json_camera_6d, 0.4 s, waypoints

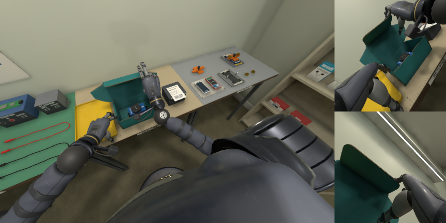R -118 -170 550, -37 -63 69, -8 -71 -70, 96, tips 15 -12 123, 24 94 128, 6 106 125, -10 40 66, -21 39 60. L -260 81 539, -1 23 97, 1 97 -23, 96, tips 15 12 123, 24 -101 125, 6 -106 125, -10 -40 66, -21 -40 59. Base. Camera 568, 0 -56 -83
{"right": {"position": [-0.118, -0.170, 0.550], "rotation": [-0.925, 0.313, -0.214, -0.080, -0.714, -0.696], "gripper": 0.096, "thumb": [0.015, -0.012, 0.123], "index": [0.024, 0.094, 0.128], "middle": [0.006, 0.106, 0.125], "ring": [-0.010, 0.040, 0.066], "little": [-0.021, 0.039, 0.060]}, "left": {"position": [-0.260, 0.081, 0.539], "rotation": [1.000, -0.009, 0.011, 0.011, 0.973, -0.230], "gripper": 0.096, "thumb": [0.015, 0.012, 0.123], "index": [0.024, -0.101, 0.125], "middle": [0.006, -0.106, 0.125], "ring": [-0.010, -0.040, 0.066], "little": [-0.021, -0.040, 0.059]}, "base": [0.000, 0.000, 0.000]}

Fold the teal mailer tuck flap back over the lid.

{"right": {"position": [-0.116, -0.142, 0.579], "rotation": [-0.926, 0.313, -0.210, -0.082, -0.712, -0.698], "gripper": 0.096, "thumb": [0.015, -0.012, 0.123], "index": [0.024, 0.108, 0.123], "middle": [0.005, 0.106, 0.125], "ring": [-0.010, 0.040, 0.067], "little": [-0.021, 0.039, 0.061]}, "left": {"position": [-0.261, 0.084, 0.541], "rotation": [1.000, -0.008, 0.012, 0.011, 0.970, -0.242], "gripper": 0.087, "thumb": [0.015, 0.012, 0.123], "index": [0.023, -0.091, 0.127], "middle": [0.006, -0.106, 0.125], "ring": [-0.010, -0.040, 0.066], "little": [-0.021, -0.040, 0.059]}, "base": [0.000, 0.000, 0.000]}
